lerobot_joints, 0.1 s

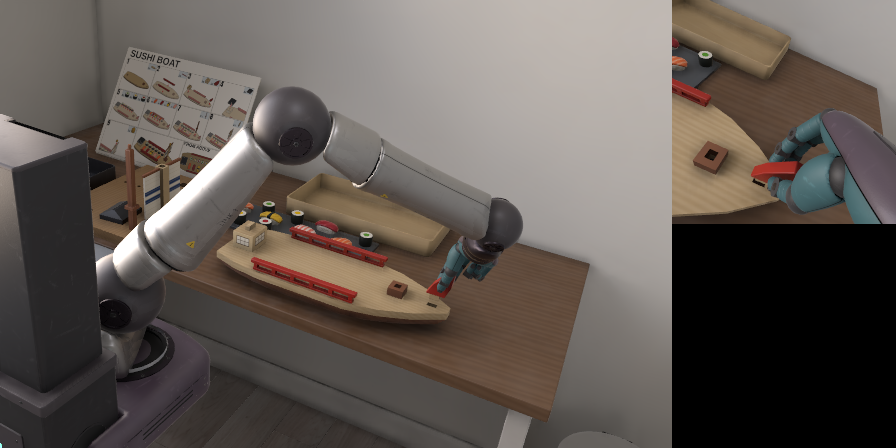R joints 61 39 10 76 39 62 -67, 484 -356 102, -1 32 -95, 100 3 0, 9, tips 15 34 124, 24 58 126, 7 58 125, -10 43 56, -22 42 51. Torso joints 505. Base. Camera -534 -589 721, 81 37 -46, 46 -88 10
{"j1.pos": 61.1, "j2.pos": 39.4, "j3.pos": 10.3, "j4.pos": 76.0, "j5.pos": 38.6, "j6.pos": 61.7, "j7.pos": -67.1, "grip.pos": 9, "thumb_x.pos": 15.3, "thumb_y.pos": 34.5, "thumb_z.pos": 124.3, "index_x.pos": 23.8, "index_y.pos": 57.7, "index_z.pos": 125.6, "middle_x.pos": 7.1, "middle_y.pos": 58.3, "middle_z.pos": 125.1, "ring_x.pos": -10.2, "ring_y.pos": 42.6, "ring_z.pos": 56.1, "little_x.pos": -21.8, "little_y.pos": 41.6, "little_z.pos": 50.7, "t1.pos": 504.8, "forward.pos": 0.0, "left.pos": 0.0, "turn_left.pos": 0.0}

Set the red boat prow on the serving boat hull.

{"j1.pos": 61.2, "j2.pos": 39.8, "j3.pos": 10.4, "j4.pos": 76.7, "j5.pos": 38.8, "j6.pos": 60.6, "j7.pos": -67.9, "grip.pos": 0, "thumb_x.pos": 18.2, "thumb_y.pos": 56.3, "thumb_z.pos": 116.2, "index_x.pos": 21.4, "index_y.pos": 45.2, "index_z.pos": 120.9, "middle_x.pos": 5.7, "middle_y.pos": 48.4, "middle_z.pos": 120.4, "ring_x.pos": -10.3, "ring_y.pos": 42.8, "ring_z.pos": 56.0, "little_x.pos": -21.4, "little_y.pos": 41.6, "little_z.pos": 50.5, "t1.pos": 504.9, "forward.pos": -0.1, "left.pos": 0.1, "turn_left.pos": 0.0}
